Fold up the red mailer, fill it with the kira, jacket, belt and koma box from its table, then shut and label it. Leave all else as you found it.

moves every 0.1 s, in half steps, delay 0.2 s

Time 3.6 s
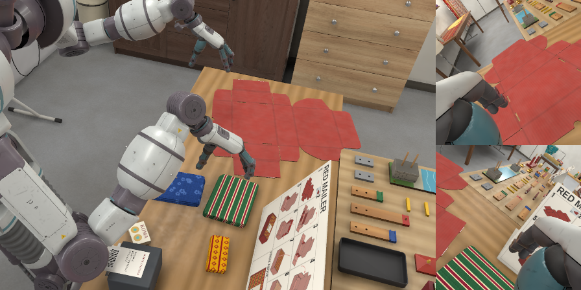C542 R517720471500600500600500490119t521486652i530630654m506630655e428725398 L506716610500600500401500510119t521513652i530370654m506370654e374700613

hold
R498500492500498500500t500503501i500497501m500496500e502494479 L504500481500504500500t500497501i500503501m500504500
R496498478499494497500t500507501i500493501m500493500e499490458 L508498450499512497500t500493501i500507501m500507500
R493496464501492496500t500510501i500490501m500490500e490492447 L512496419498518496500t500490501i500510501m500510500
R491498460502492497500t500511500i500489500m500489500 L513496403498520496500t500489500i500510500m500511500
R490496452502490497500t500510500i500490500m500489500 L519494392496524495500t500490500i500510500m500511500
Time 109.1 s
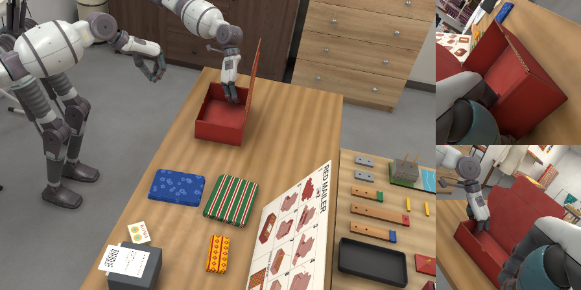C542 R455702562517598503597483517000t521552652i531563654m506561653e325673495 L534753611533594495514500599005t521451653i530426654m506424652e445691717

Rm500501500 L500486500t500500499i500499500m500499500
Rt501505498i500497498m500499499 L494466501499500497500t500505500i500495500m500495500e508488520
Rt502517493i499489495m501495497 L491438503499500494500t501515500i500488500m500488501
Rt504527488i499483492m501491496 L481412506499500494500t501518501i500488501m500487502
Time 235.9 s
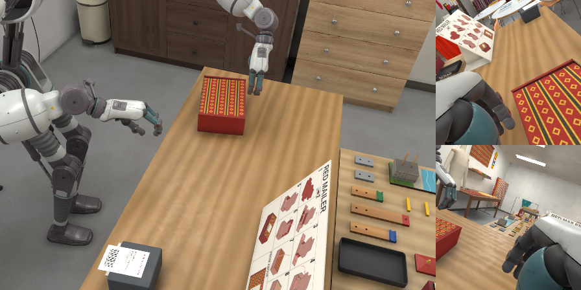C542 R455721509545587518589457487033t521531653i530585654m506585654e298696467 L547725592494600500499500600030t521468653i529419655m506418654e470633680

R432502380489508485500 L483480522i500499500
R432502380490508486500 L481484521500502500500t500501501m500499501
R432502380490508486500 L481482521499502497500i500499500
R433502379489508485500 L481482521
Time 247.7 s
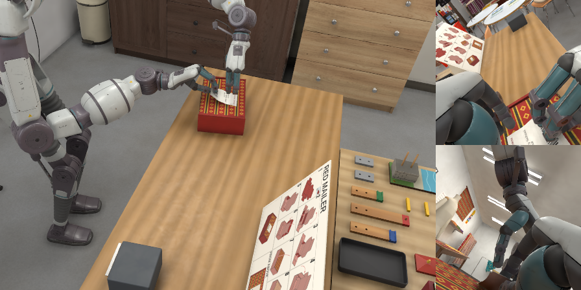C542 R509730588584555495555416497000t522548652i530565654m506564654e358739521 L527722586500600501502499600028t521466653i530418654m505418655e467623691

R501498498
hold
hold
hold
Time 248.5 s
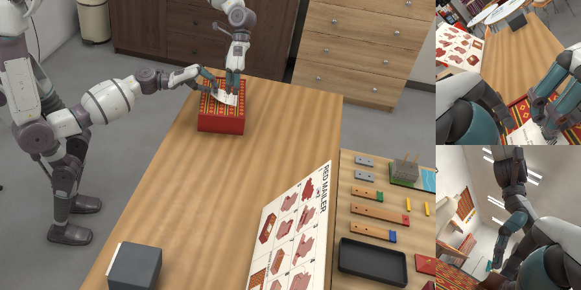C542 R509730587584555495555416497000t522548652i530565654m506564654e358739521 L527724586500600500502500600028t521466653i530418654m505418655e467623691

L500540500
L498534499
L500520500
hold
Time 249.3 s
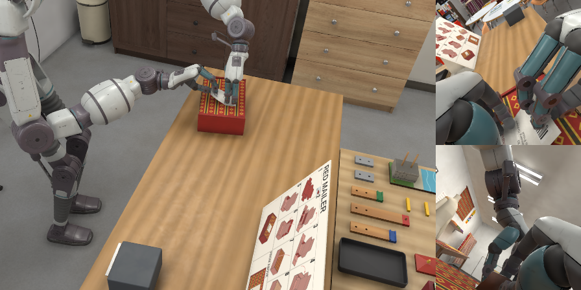C542 R509730587584555495555416497000t522548652i530565654m506564654e358739521 L527734586500600500502500600028t522466653i530418654m505418655e468630689

L500520500
Li500499501
L499522502t499500500
L499522502497500501500
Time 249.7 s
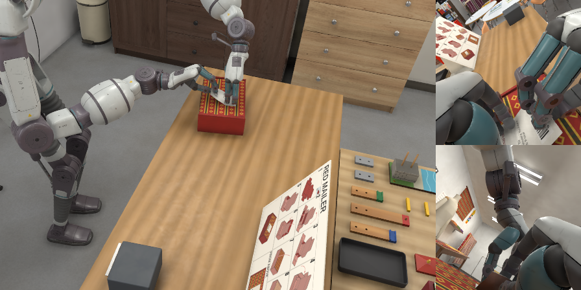C542 R509730588584555495555416497000t522548652i530565654m506564654e358739521 L527734586500600501502499600028t522466653i530419654m506418654e468630689

Lt498500499i500498500
hold
R503498499
L499522502t498499500i500497500m501499500
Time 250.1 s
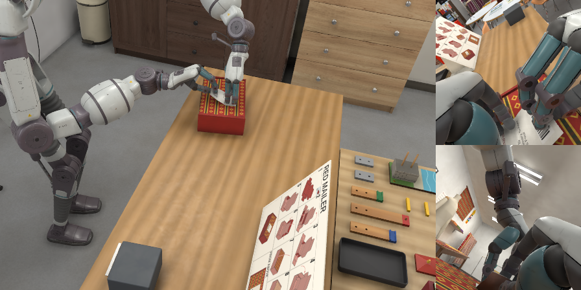C542 R509730588584555495555416497000t522548652i530565654m506564654e358739521 L527734586500600500502500600028t522467653i530419655m506418654e468631689

Rt501506498i499495498 Lt499498500i500501500m501500500
Rt500502499i500498499m500499499 Lt500493499i500504499m500502499
R500498500t500499500i500501500m500501500 Lt500488498i500508498m500504499
Lt501485497i500510498m500505499
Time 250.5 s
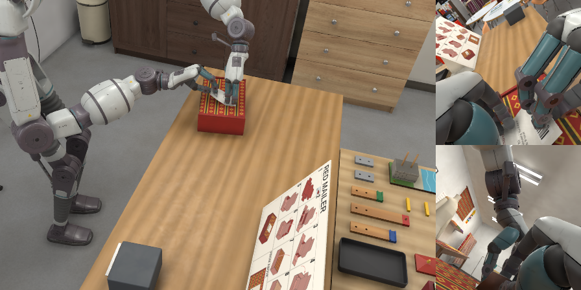C542 R509730588584555495555416497000t522548652i530565654m506564654e358739521 L527734586500600500502500600028t522467652i530419654m506418654e468631689

Ri500502500m500502500 Lt500487497i500506498m500503499
Rt500499500 Lt499504502i500492502m500496502
Rt500497500i500504500m500503500 L497520498t498509502m500494502
Rt500492500i500508500m500508500 Lt498511503m500493503
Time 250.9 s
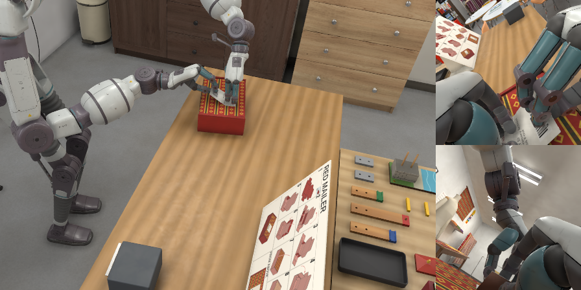C542 R509730588584555495555416497000t521546652i530566654m506566654e358739521 L527735586500600501502499600013t523458651i530428652m506423652e468631689

Rt500487500i500512501m500514500 L499524502t498512503i500492502m499493502
Rt500486500i500510501 Lt498512503i500492502m499493502
Rt499489500 Lt498513503i500492502m499494502
Rt499493500 Lt498514503i500493502
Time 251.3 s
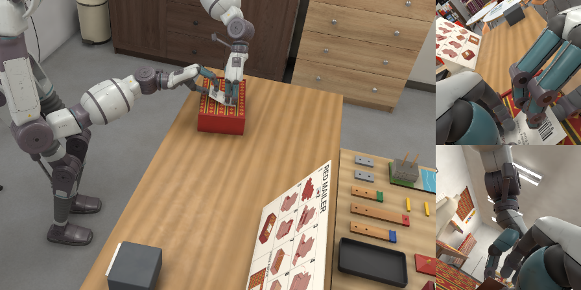C542 R509730588584555495555416497020t522536653i530576654m506576654e358739521 L527734585500600500502500600020t522461652i530421654m506419654e468631689

Rt499497500i500501500 Lt498515503i500493502m500496503
Rt499499500
R500500500t498501500 Lt497515502
Rt498503500 L498526506t497515502i501495501
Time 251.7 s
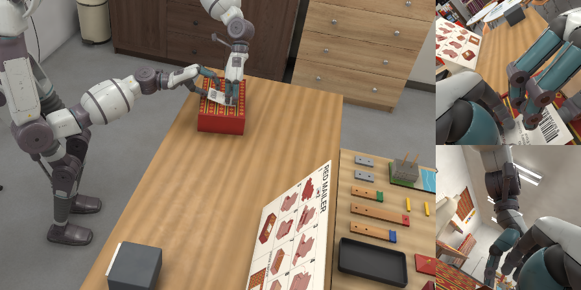C542 R509730587584554495554416497032t522527653i530580655m506580654e358739521 L527734585500600500502500600025t522463653i530418655m505417655e468631689

R500500500t498504500 Lt497514501m500496501
Rt499504500
R500500500t499504500 Li500498500
R500500500 Lt498509501m500497501
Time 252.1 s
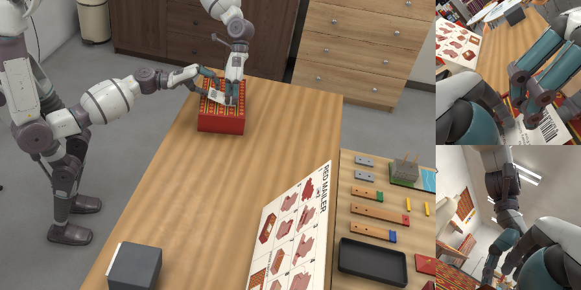C542 R509729588584555495554416497029t521530653i530580655m506580654e358739521 L527734585500600500502500600032t521468654i530415655m506417655e468631689

R500500500 Lm500498501
Rt499502499 Lt499506501i500499500
R501500498500500500500 Lt499504500i500500501
Lt500503500i500501500m501499501
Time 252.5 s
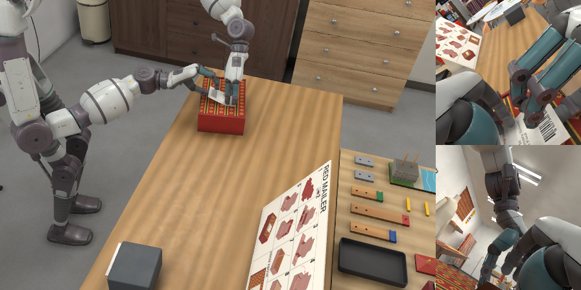C542 R508729588584555495554416497027t521533653i530580655m506580654e358739521 L527734585500600500502500600036t520472654i530415655m506416655e468631689

Lt500502500
R500502500t499500500 Lt500500501i500501500
R493500500 Lt500499501m500500501
R487500501t501500501 Lt500498500i499502499
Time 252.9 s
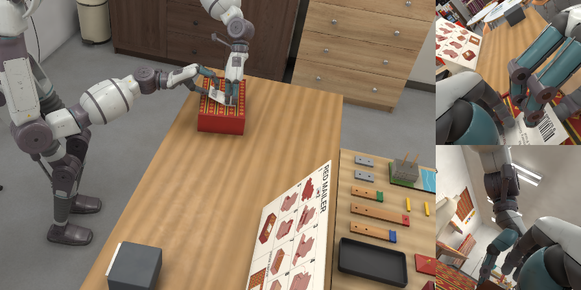C542 R508729587584554495554416497025t521534653i530580655m506580654e358739521 L527734585500600500502500600036t520472654i530415655m506416655e468631689

R483500500t501501500e487500491 Lt500497500i499503499
R477498501t501502500e484498489 Lm500501500
R463492501501500506500e474498489 L499526504t501495499i500501500
R447484500501500513500e463498487 Lt501495499
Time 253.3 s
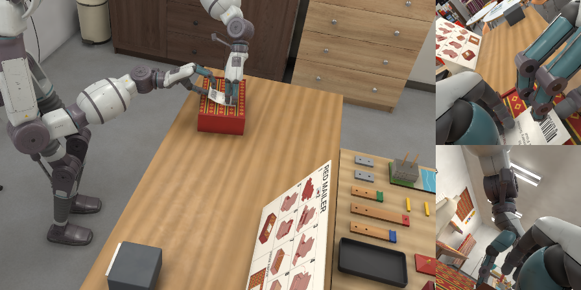C542 R505728587584554495554416497025t521535653i530580655m506580654e356739520 L527734585501600500502500600034t520471654i529418654m506416655e468631689

R436474488499496523500e467492463 Lt501494499
R435468470497492532500e483484433 Lt501493499m499502500
R449468451496486534500e511470396 Lt501493499
R464478436495482535500e532456369 Lt501493499
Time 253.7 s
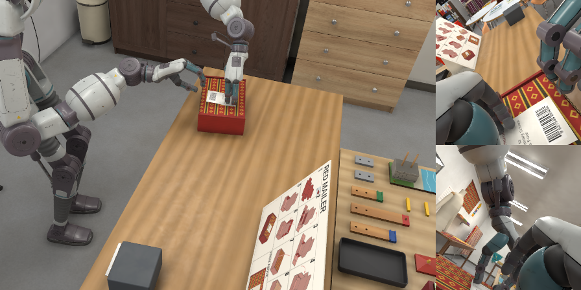C542 R493724586577563497563422498024t521536653i530580655m506580654e349738516 L527734586501600500502500600033t521470654i529418654m506416655e468631689

R476480425495478535500e548442356 Lt502492499m500502500
R480480423495478535500e552430354 L499526502
R482480424493478534500e553416355 Lt502492499
R483480425493478534500e553402359 Lt501492499i501499500
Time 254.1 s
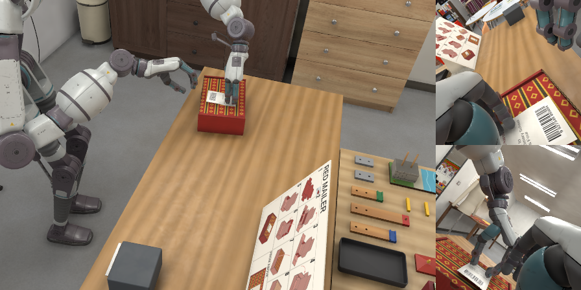C542 R484720574561580503579439510024t522536653i530580655m506580654e354730493 L527734586501600500502500600030t521468653i530418654m505418654e468631689

R483480425493478534500e548392366 Lt501493499
R482482424495480535500e542384376
R483480425493480534500 Li500499501
R485480427495480533500 Lt501497500
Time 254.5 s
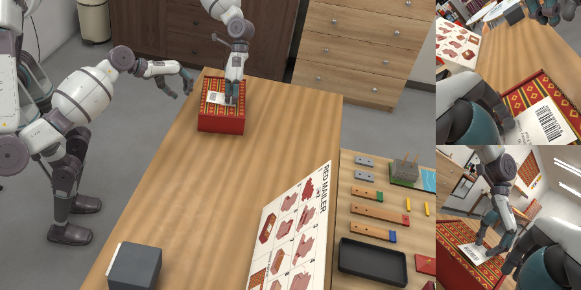C542 R478716559540591507588459525024t522536653i530580655m506580654e364711465 L527734586500600500502500600026t522464653i530418654m506418654e468631689

R489484439495482528500
R492488451497488522500 Lt500499500m501500500
R499494473500494514500
R503498488 Lt500501500
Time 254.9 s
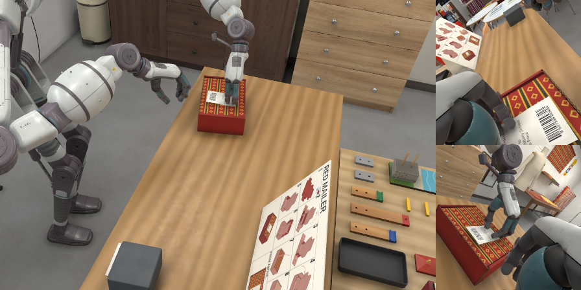C542 R473712546520598507590479538024t522536653i530580655m506580654e369688445 L527734586500600500502500600024t522463653i530419655m506419654e468631689

Lm500499500
Lt500502500i500498500
hold
Lt500503501i499497501
R506504499 Lm499499501
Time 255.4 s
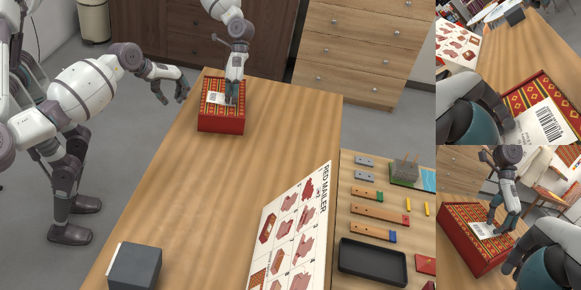C542 R473711544516598507590482540024t522536653i530580655m506580654e370682441 L527734586500600499502501600024t522463652i530419654m506418654e468632689

Lt500504501
R507504500 L499526502
Lt501505501i500496501
R504504501 Lm500498501
Lt501506502i500495501
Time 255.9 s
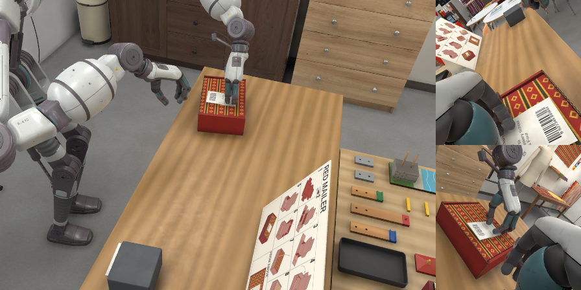C542 R473712543516598507590482540024t522536653i530580655m506580654e370682441 L527734585500600499502501600024t521464653i529419654m506419654e468632689

L498520503
L498508503t501507502i501494501
L495498504m500498501
L491490503t501507501m500498501
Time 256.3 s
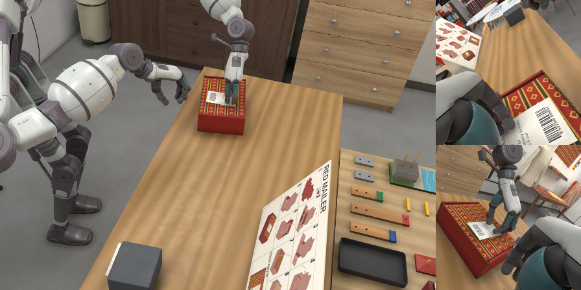C542 R473712544516598507590482540024t522536653i530580655m506580654e370683441 L527734585500600500502500600025t521463653i529418655m506418654e468631689

L481488504i500499500m500499500
L463492504t500498499i500503499m500501499
L459504503t499496499i500504499
L470516501
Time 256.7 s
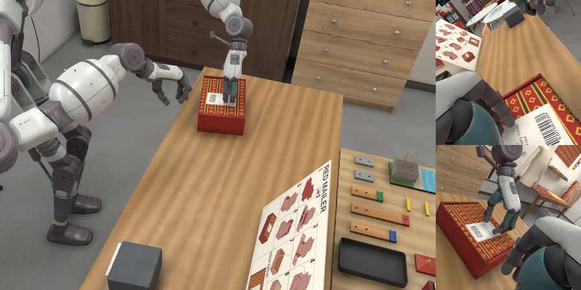C542 R474712544516598507590482540024t522536653i530580655m506580654e370683441 L524732586500600500502500600036t522471654i530414655m506416655e467629691

L487522501
L496526499
L498524499t500499500
L498524499
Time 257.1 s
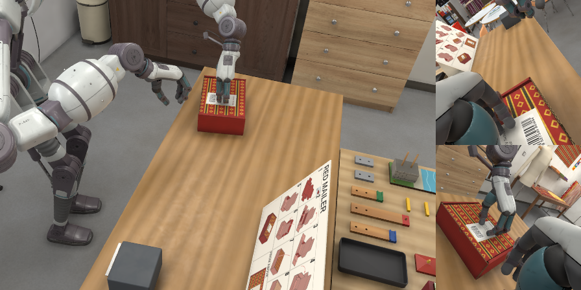C542 R474712544516598507590482540024t522536653i530580655m506580654e370683441 L519734586500600500502500600030t521467653i530418654m506417654e466628694

hold
L499524502t500498500
L499518502
L499506502t500497500i499500501
